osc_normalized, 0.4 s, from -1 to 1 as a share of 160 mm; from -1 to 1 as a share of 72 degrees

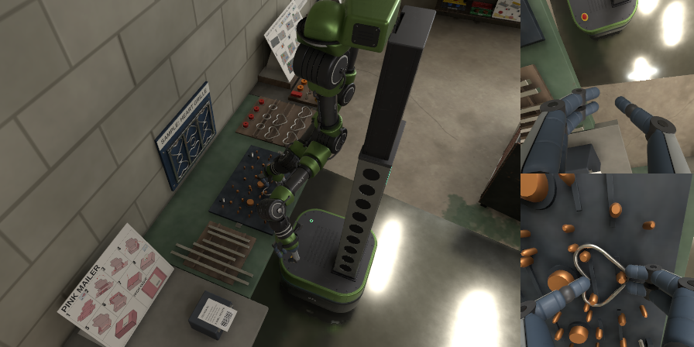R 271 133 816, 3 -1 -100, -100 1 -3, 43, tips 0 -30 129, 12 30 130, -12 30 130. L 71 472 919, 0 0 -100, -94 34 0, 22, tips 0 20 146, 12 -19 147, -12 -19 147. Base. Camera -177 1124 2211, 30 -57 -76, -91 -42 -4

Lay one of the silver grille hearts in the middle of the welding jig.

[0.002, -0.003, 0.070, 0.000, 0.000, 0.000, 0.25, 0.000, -0.032, 0.013, 0.000, 0.026, 0.013, 0.000, 0.026, 0.013, 0.000, 0.000, 0.000, 0.000, 0.000, 0.000, 0.66, 0.000, 0.000, 0.000, 0.000, 0.000, 0.000, 0.000, 0.000, 0.000, 0.000, 0.000, 0.000]
